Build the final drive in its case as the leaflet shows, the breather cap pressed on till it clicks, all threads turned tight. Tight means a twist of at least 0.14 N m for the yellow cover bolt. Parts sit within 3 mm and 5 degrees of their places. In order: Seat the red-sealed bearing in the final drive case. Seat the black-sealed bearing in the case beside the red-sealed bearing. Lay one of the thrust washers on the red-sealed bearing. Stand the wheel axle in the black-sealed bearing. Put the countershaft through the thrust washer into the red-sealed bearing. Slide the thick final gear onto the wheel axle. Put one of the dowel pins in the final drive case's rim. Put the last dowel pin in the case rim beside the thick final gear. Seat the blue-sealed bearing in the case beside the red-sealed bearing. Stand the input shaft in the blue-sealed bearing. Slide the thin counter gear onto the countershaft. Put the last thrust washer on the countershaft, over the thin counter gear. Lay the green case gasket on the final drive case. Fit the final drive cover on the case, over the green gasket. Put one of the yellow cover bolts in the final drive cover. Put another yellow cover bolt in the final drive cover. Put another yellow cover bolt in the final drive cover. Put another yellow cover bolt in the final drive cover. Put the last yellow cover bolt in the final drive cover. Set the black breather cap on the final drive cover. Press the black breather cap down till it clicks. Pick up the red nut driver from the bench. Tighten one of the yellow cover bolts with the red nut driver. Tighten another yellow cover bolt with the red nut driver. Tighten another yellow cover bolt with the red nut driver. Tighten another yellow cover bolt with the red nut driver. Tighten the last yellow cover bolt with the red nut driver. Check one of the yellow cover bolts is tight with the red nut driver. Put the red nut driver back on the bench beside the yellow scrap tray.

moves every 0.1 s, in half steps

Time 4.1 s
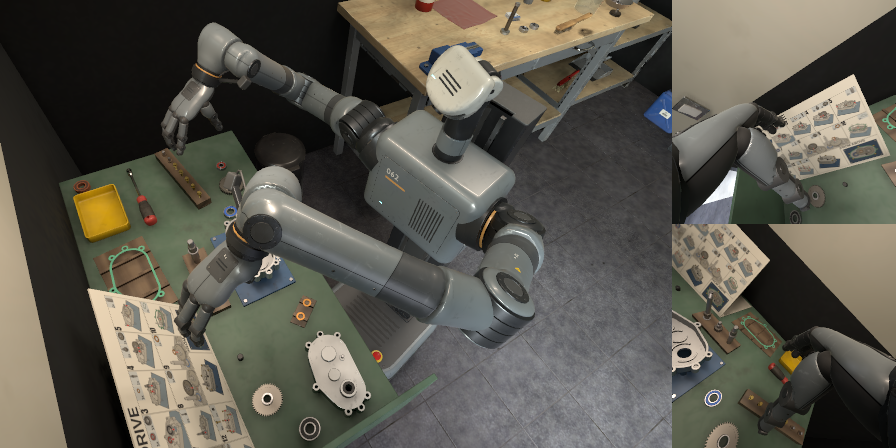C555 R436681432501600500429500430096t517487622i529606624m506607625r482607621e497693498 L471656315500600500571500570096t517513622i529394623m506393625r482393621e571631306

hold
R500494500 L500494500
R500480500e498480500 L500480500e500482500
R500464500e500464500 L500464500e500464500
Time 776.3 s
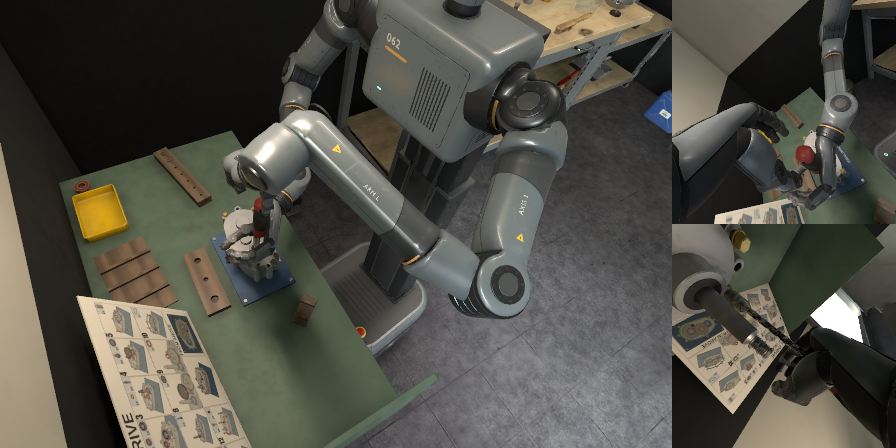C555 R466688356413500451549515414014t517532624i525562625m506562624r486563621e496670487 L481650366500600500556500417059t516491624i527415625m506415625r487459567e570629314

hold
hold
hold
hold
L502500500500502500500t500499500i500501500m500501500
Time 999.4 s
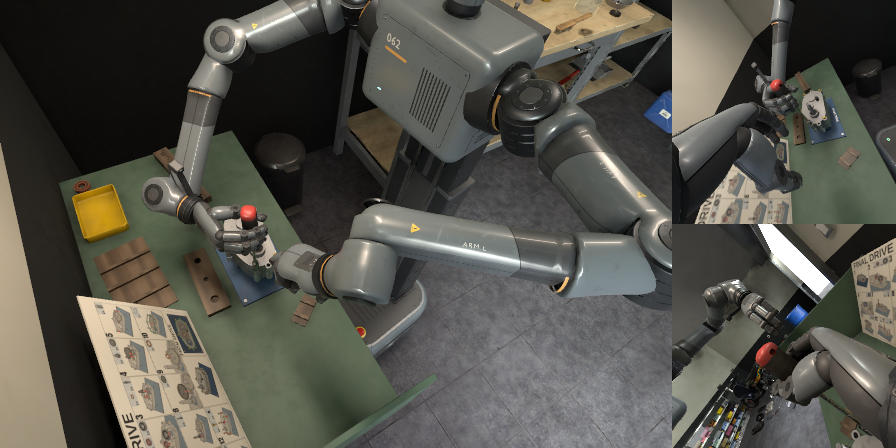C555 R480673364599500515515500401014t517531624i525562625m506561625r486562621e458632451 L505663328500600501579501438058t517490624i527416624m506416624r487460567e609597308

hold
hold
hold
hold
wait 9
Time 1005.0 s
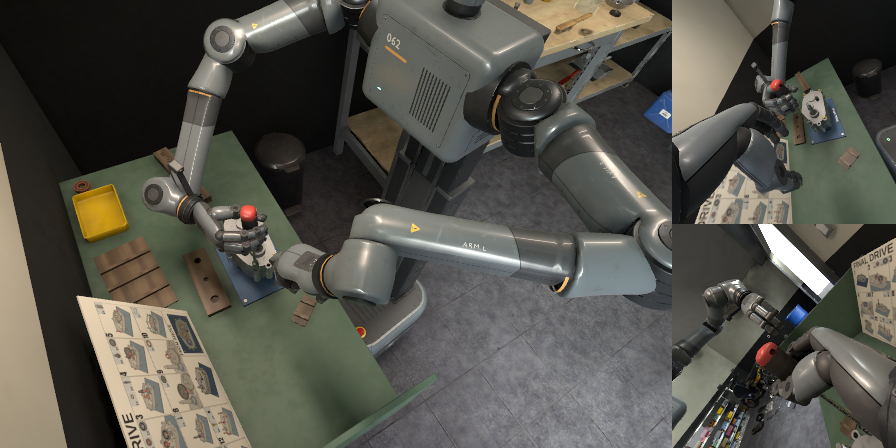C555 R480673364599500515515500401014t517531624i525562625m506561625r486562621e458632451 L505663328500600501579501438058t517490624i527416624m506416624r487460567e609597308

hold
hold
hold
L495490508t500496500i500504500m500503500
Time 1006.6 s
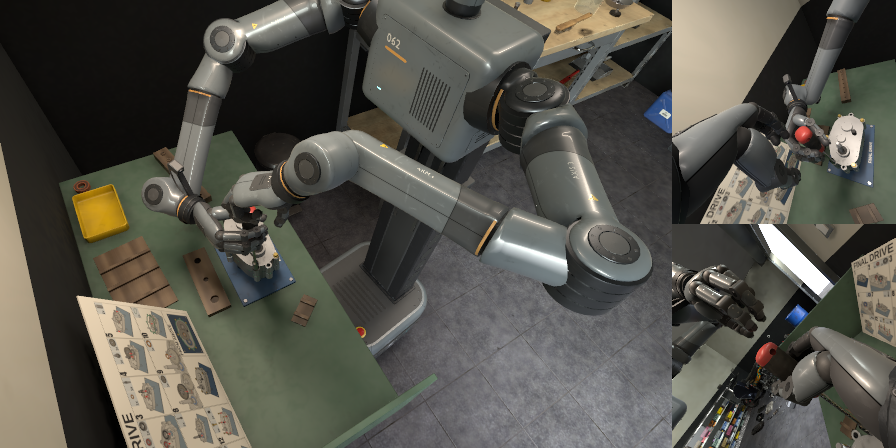C555 R480673364599500515515500401014t517531624i525562625m506561625r486562621e458632451 L483651356500600500598500479048t517485623i526421624m506421625r487460567e588598306

L462496547500468500500e433510509
L471498540500474500500e445504510
L478502530500480502500t500498500i500502500m500502500
L486510521500486502500t500495500
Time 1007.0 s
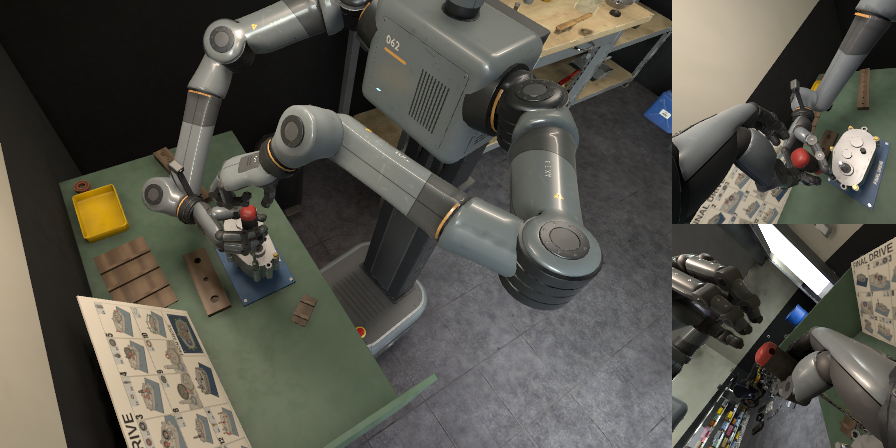C555 R480673364599500515515500401014t517531624i525562625m506561625r486562621e458632451 L477651363500600500600500498046t517484623i526422624m506422625r487460567e576601308

L491514511500492500500t500499500
L498522504t500496500i500501500m500502500
L500524502t500501500m500501500
L500526500
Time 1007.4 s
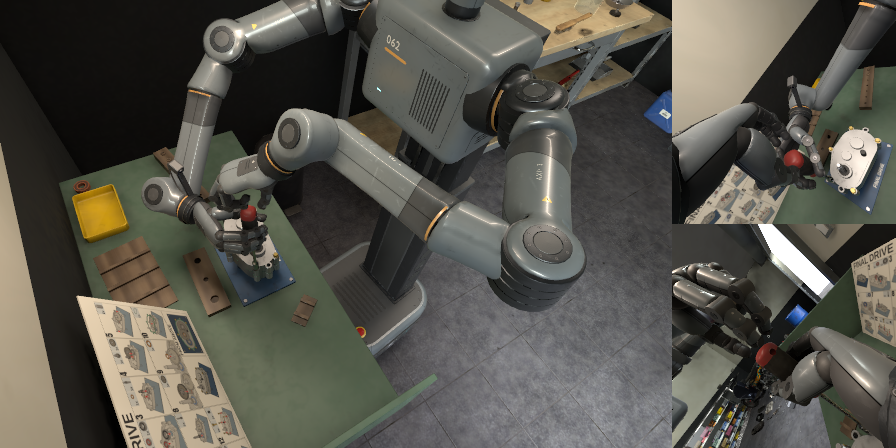C555 R480673364599500515515500401014t517531624i525562625m506561625r486562621e458632451 L476656364500600500600500500042t517482623i526423624m506424624r487460567e573603308

L500526500m500499500
L502524500
L502520500
L500512500
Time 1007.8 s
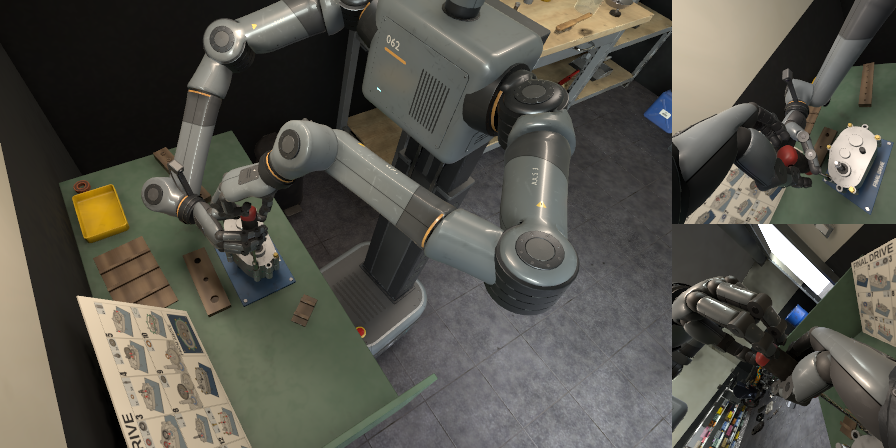C555 R480673364599500515515500401014t517531624i525562625m506561625r486562621e458632451 L476661364500600500600500500043t517483623i526423624m506423624r487460567e573606308

hold
hold
hold
hold
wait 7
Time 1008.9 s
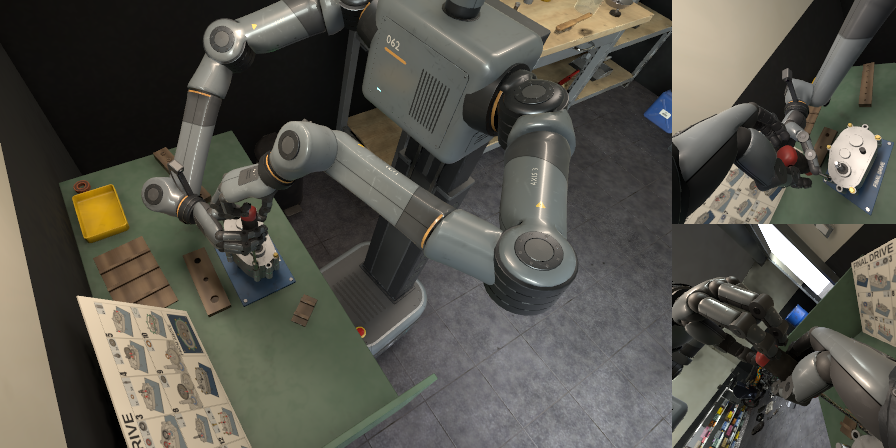C555 R480673364599500515515500401014t517531624i525562625m506561625r486562621e458632451 L476661364500600500600500500043t517483623i526423624m506423624r487460567e573607308

hold
hold
hold
hold
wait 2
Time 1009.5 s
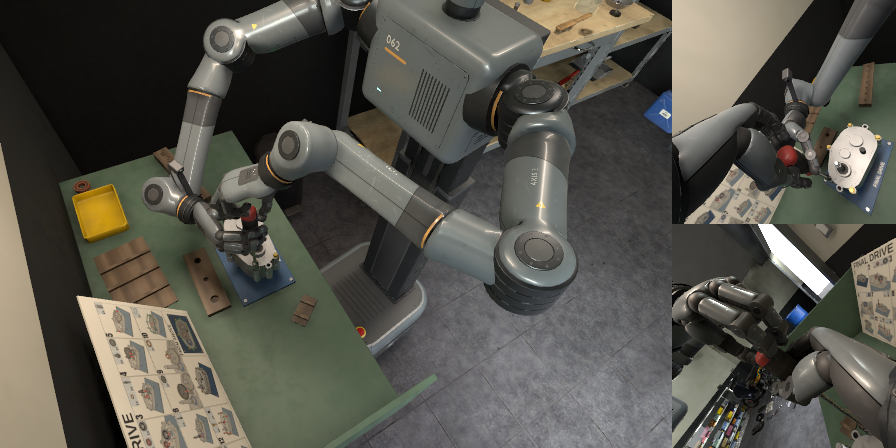C555 R480673364599500515515500401014t517531624i525562625m506561625r486562621e458632451 L476661364500600500600500500043t517483623i526423624m506423624r487460567e573607308

hold
hold
hold
hold
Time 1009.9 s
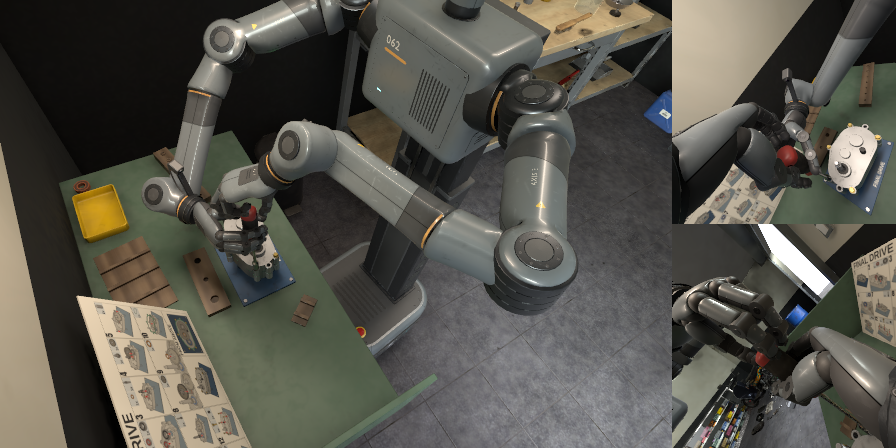C555 R480673364599500515515500401014t517531624i525562625m506561625r486562621e458632451 L476661364500600500600500500043t517483623i526423624m506423624r487460567e573607308

hold
hold
hold
hold
Rt500496500i500504500m500505500r500505500 Lm500501500
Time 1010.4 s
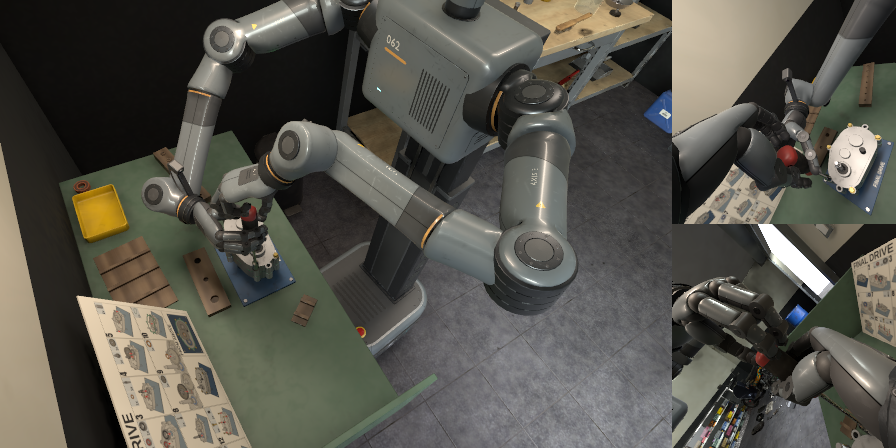C555 R480673364599500515515500401014t517531624i525562625m506561625r486562621e458632451 L476661364500600500600500500043t517483623i526423624m506423624r487460567e573607308

Rt500490500i501510500m500511500r499510500 Lt500492499i500504500m500504499r500500499
Rt500490500i501510500m500511500r499510500 Lt500498500i500502500m500502500r500500501
Lt500495500i500502500m500503500r500500499
Rr500503500 Lt501484497i499508499m500508498r500500498
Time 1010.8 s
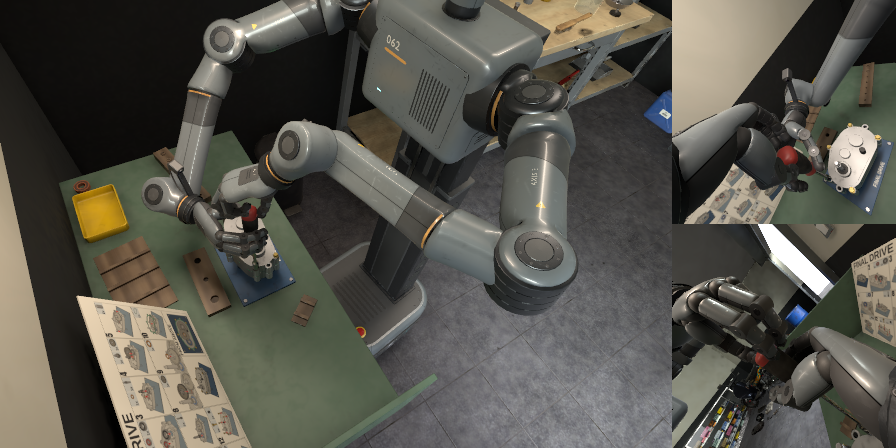C555 R480673364599500515515500401034t517522624i526572625m506572625r485572621e458632451 L476661364500600500600500500037t517479623i526426624m506425624r487460567e573607308

Lt500499500i500501500m500501500r500500499
Lt501491498i500506499m500505499r500500499
Lt499509502i500497501m500497502r500500502
R500498500500502500500t500498500i500501500m500501500r500501500 Lm500498501
